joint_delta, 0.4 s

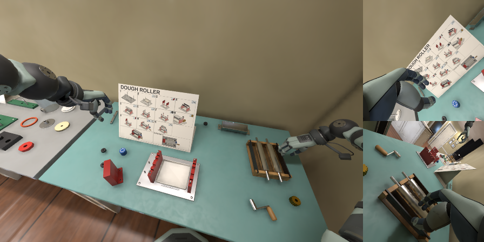R joints 127 53 -13 61 -39 -71 -95, 442 -490 944, 1 0 -100, 17 99 0, 27, tips 13 20 104, 20 59 105, 5 60 106, -8 34 55. L joints 157 53 53 113 66 -15 -41, 472 252 1172, 1 0 -100, -98 18 -1, 27, tips 12 -20 104, 20 -59 105, 5 -59 106, -8 -34 55. Torso joints 745. Base. Camera 134 -3 1480, 70 -1 -71, -2 -100 0

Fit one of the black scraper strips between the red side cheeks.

R482503508494500505494501t500499500i500500500m500500499r500500500 L501500500501500500500499t500501500r500500499 B500500500
